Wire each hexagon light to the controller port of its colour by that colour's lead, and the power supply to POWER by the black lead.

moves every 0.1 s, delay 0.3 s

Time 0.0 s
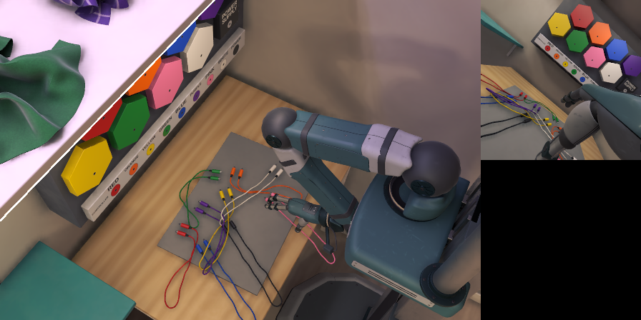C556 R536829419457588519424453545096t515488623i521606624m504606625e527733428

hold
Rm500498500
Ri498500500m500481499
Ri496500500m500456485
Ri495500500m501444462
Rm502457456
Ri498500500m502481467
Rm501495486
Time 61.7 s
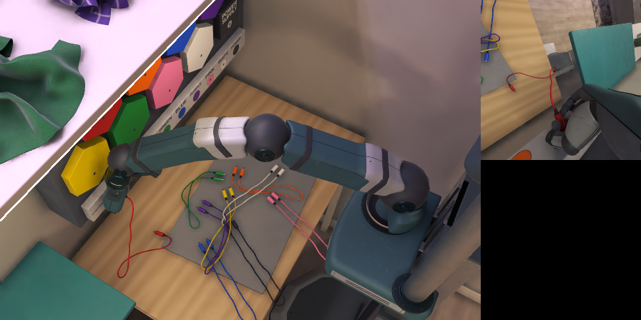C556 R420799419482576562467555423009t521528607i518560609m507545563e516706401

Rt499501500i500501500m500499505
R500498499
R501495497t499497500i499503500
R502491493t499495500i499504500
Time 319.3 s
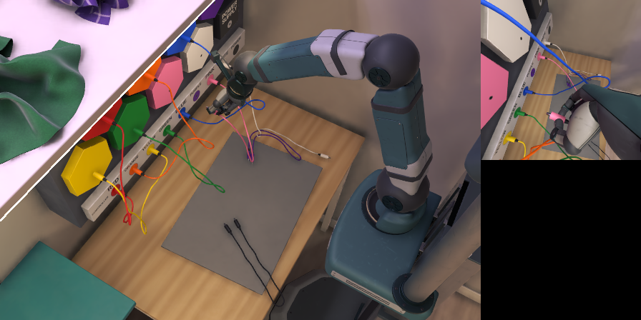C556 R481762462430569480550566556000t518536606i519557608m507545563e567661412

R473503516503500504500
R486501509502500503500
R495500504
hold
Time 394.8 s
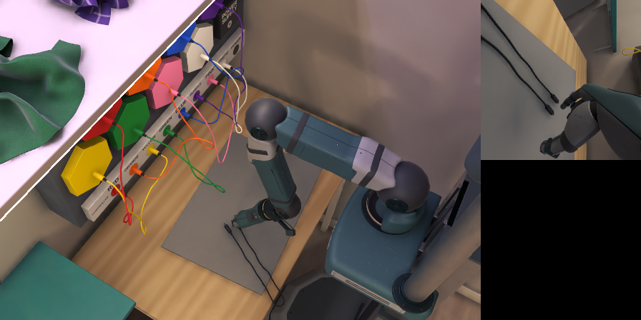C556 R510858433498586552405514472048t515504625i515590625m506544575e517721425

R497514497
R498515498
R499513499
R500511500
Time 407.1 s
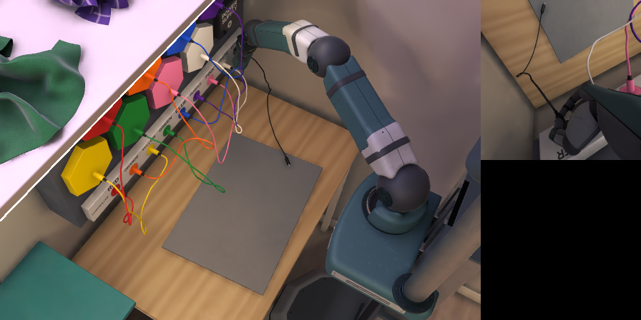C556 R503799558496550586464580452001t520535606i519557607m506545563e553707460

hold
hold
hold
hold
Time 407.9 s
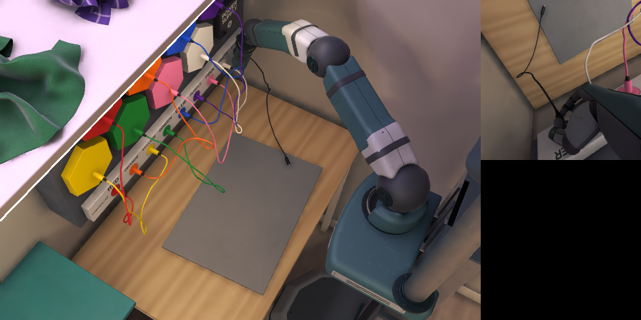C556 R503798557496551586464580451001t520535606i519557607m506545563e553707460

hold
R497497502
hold
hold
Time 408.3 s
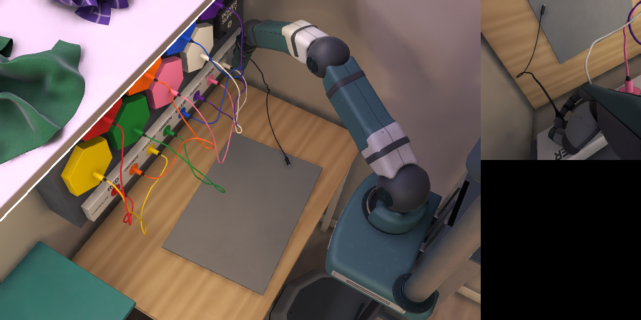C556 R503799557496550586464580452000t521535606i519557607m506545563e553707460

hold
hold
hold
hold
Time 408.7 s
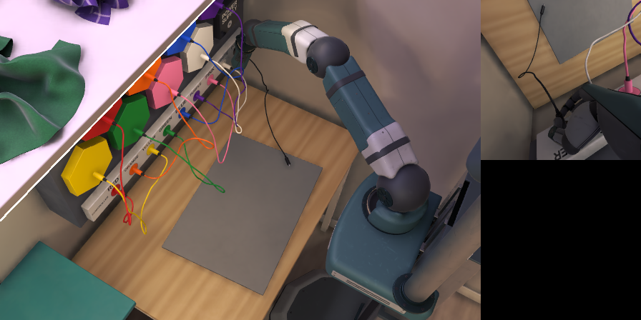C556 R503799557496551586464580451000t521536605i519557607m506545563e553707460

hold
R498499503
R498501503
hold
hold
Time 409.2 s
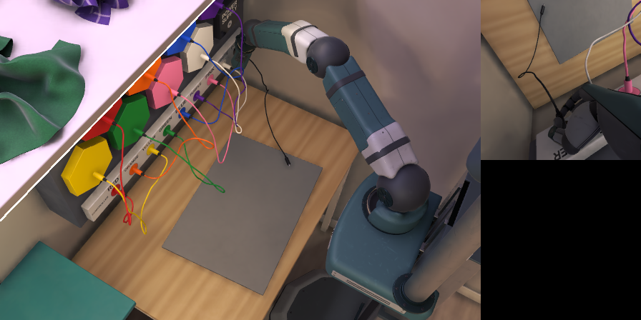C556 R502799557496551586465580451000t522536605i518557607m506545563e553707460

R499499503
hold
hold
hold
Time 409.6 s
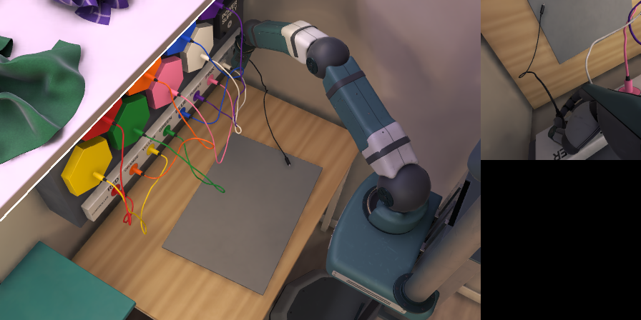C556 R502799557496551586465580451000t522536605i519557607m506545563e552708460

hold
R500499504500499499500
R500499504499498498500
R500498504498498497500
R500498503498497497500
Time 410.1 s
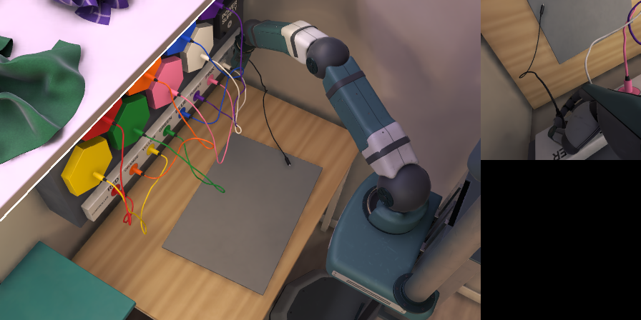C556 R502799557496551586465580451000t522536605i519557607m506545563e552708460

R500498503498497497500
R500498503498497497500
R499498503498497497500
R499498503497496497500
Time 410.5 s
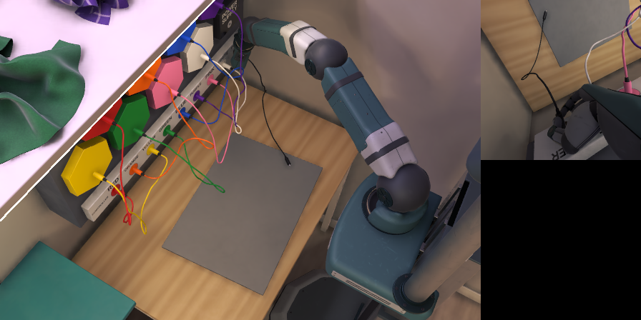C556 R502799557495554584470580447000t523536605i519557607m506545563e552709461

R499497502497496496500
R499498502497497497500
R499498502498497497500
R499498502498497497500
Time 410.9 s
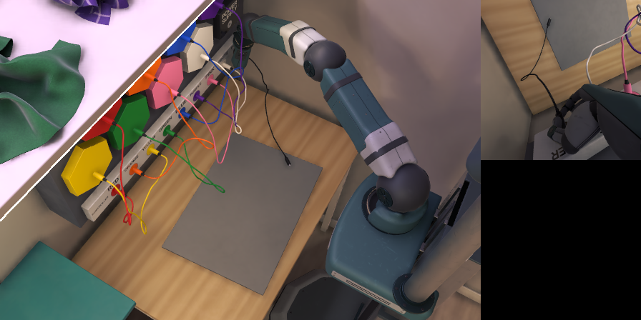C556 R502799558494557582475579444000t523536605i519557607m506545563e552712462

R498498503498497497500
R497498503498498498500
R497498502499499499500
hold
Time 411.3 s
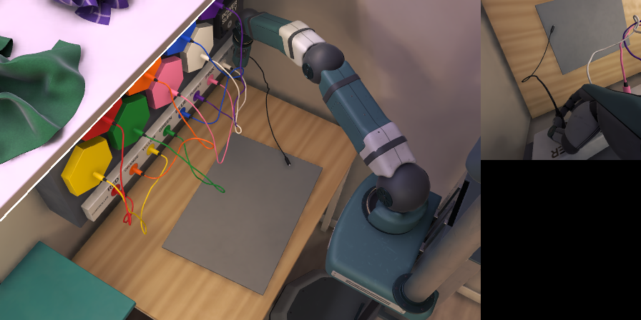C556 R502799558492561579483577439000t522536605i519557607m506545563e551715463

hold
R497499502
hold
R494498503
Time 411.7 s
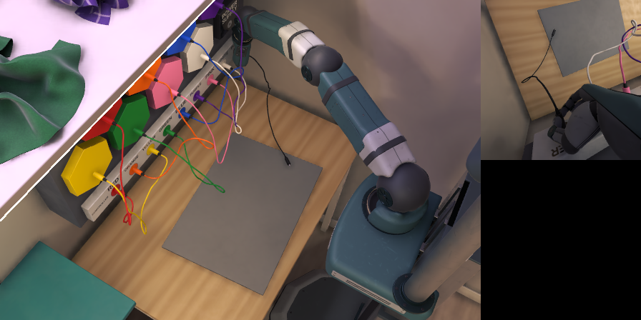C556 R502798558492562578485576437000t522536605i519557607m506545563e551717463

R493497504
R493497503
hold
hold
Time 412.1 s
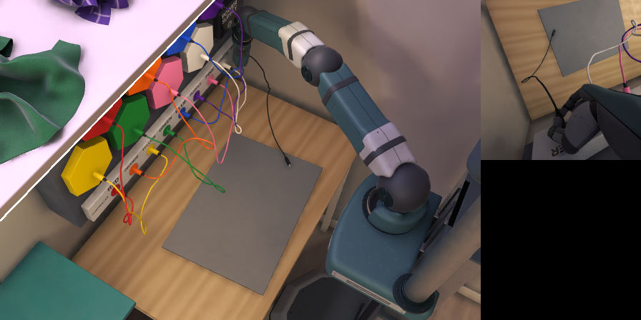C556 R502798558492563578485576437000t523536605i519557607m506545563e551718463

hold
R498499501
R499500500t498514493i503486492
R500500500t499505498i501495498
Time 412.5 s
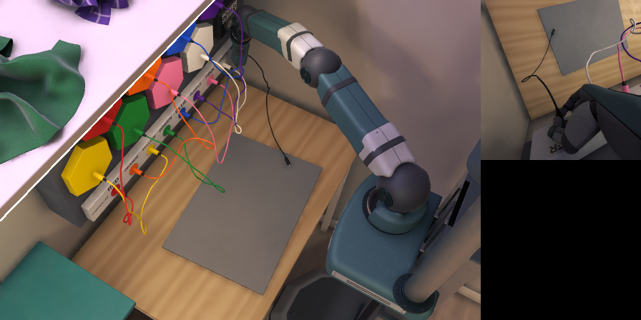C556 R501798558492563578485576437000t523536605i519557607m506545563e550719464

Rt500499500i500501500
Rt500497501i499503500
Rt500495501i499505500
Rt497491501i499509499m500499505
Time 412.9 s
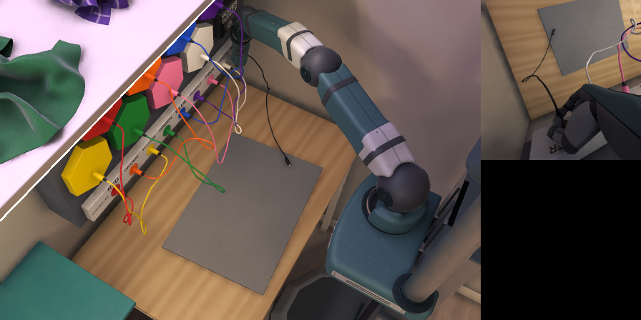C556 R501798558492562578485577437001t523535606i518557608m506545563e551718463

R500500500t495491501i499508500m500498507
Rt496497500i500504500m500499509
Rt497501499
Rm500501504
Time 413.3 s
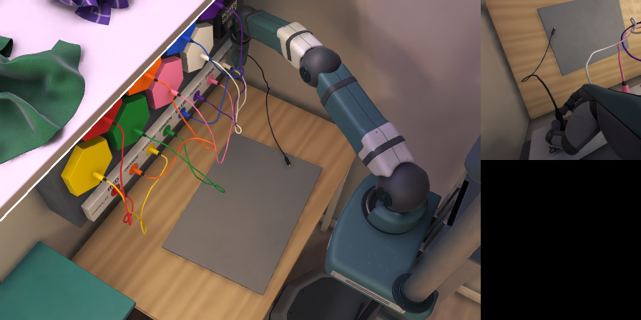C556 R501798558492562578486577437011t521528607i518564607m506544565e551718463

R500499500t499499499i500502500
R500497497i499502500m500500502
R501495494t499494500i499505500
R502492489
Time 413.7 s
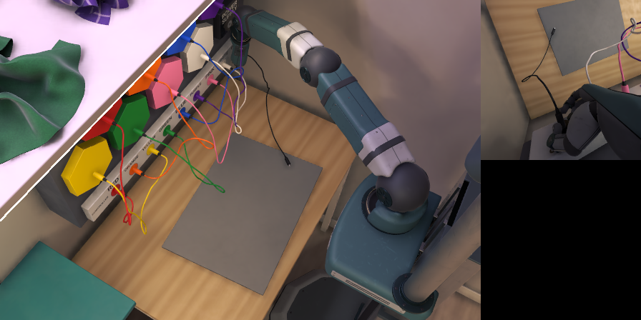C556 R501798558492562578485577437013t518527606i518567608m506543573e551718463

R504489485t499494501i499505500
R512492483t498490505i498510504
R524497482500501500500
R540499476500503500500
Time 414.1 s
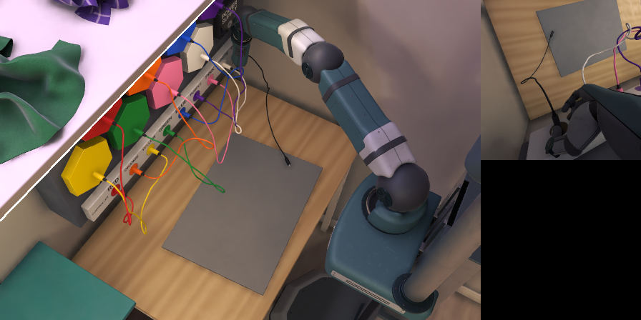C556 R502796555492562578485577437020t517522606i517571608m506543574e551713462

R553499470499505500500
R559499465499506500500
R561502464499507500500
R558507463500510501500
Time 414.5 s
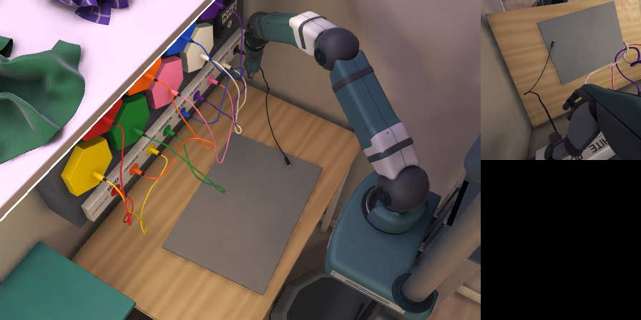C556 R512794548493562578484577438033t515513611i515580611m506543574e556698457

R552513463501514504500
R539522466503520507500
R524530470505523511500
R510536476506524514500
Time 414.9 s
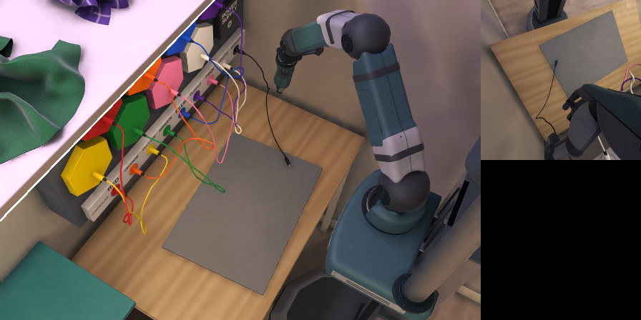C556 R537795533501561579476577441034t515513611i515581612m506543574e568681449

R501538479506524516500
R497539480506523518500
R496539480506522519500t501505496i501494496
R496538481505522520500t502512495i502489496
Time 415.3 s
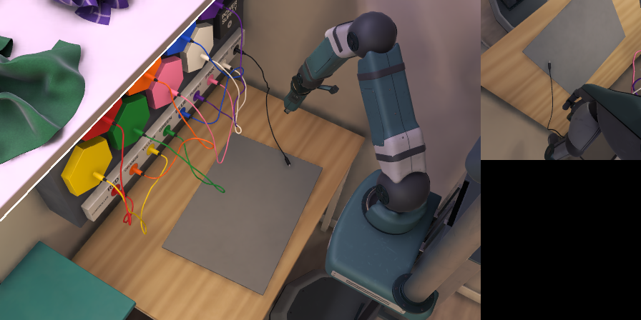C556 R549809519520557580444573462034t515513611i515581612m506543574e570679448

R496538481505521521500t502511496i502489497
R495539480504520522500t500503499i500499499
R496539479503519523500t500506498i501494497m500500498
R496538480503519524500t500500499i500498500m500501500
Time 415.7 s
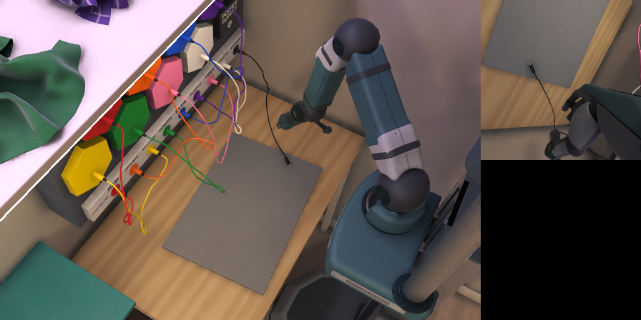C556 R549823511529557577420558487027t516517608i516575609m506543574e565689456

R496538481503518525500t501500500m500500501
R497540483502515523500t501500500i500498500m500500501
R497542485502512519500t501509498i502491497m500500497
R498538491501506512500t500502499i500498499m500500499
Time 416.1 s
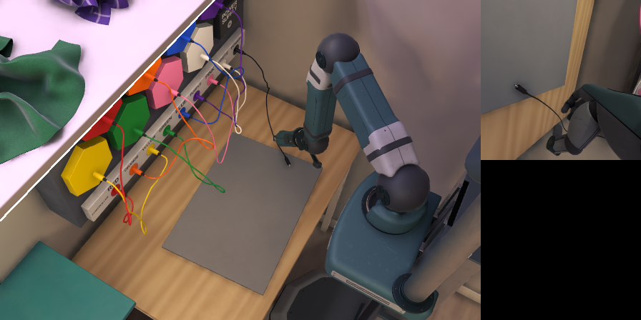C556 R548842502530565569405523519016t517525606i517568607m506544574e559707464

R499531496t500499501i500503501m500500501
R499518499500500501500i499506502m500500502
hold
hold
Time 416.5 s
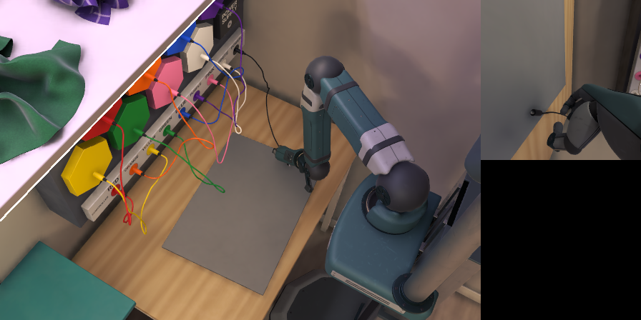C556 R547859497524571567406500533010t517528605i518564606m506544573e555730469

hold
R500507505500500500500
R500514509500501500500
R500517507
R500516503
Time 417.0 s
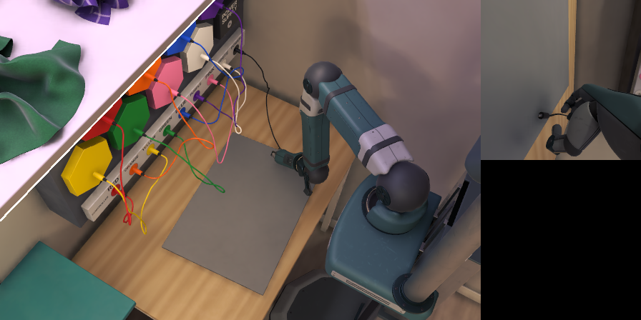C556 R547862496523571567406500533016t517525607i517569608m506544574e555735469

R500513500
R500509500
hold
R499501500
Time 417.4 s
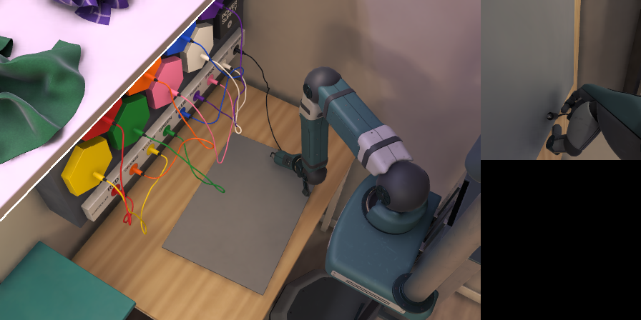C556 R547869499524571566406500534016t517525607i517569608m506544574e556742469

hold
R500500500
Rt500505500i500495500
hold
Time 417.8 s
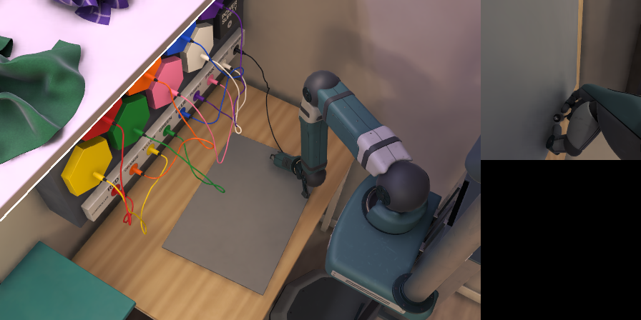C556 R546871499524571567406500534016t517525607i517569608m506544574e556744469

Ri500495500
Ri501495500
Ri500495500
Rt501502500i501495500
Rt501503500i501495500
